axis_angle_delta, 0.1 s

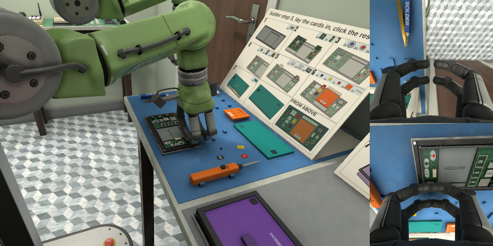R 376 -59 13, 14 0 -99, 0 100 0, 0, tips 19 -7 129, 18 4 129, -18 5 130, -18 -5 130. L 455 257 84, 1 0 -100, 0 100 0, 6, tips 19 11 130, 18 -11 130, -18 -11 131, -18 11 130. Base. Camera 147 -485 350, 36 77 -53, 92 -39 6

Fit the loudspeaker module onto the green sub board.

right position: 0.1 -0.3 0.7; rotation: -0.04 -0.21 0.98 2.0; gripper: 0.3; thumb: 0.0 -0.4 0.1; index: 0.0 0.6 0.2; middle: 0.0 0.5 0.1; ring: 0.0 -0.5 0.0
left position: 0.0 0.0 0.0; gripper: 0.6; thumb: 0.0 -0.1 0.0; index: 0.0 0.0 0.0; middle: 0.0 0.0 0.0; ring: 0.0 0.0 0.0
base: 0.0 0.0 0.0
